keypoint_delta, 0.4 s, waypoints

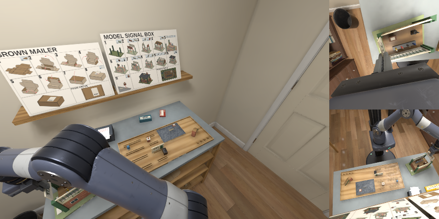R -496 567 202, -5 100 6, 76 0 65, 3. Base. Camera 755, 0 62 79, 100 0 0

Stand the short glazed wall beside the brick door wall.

R496508501511500497505500491 B500500500
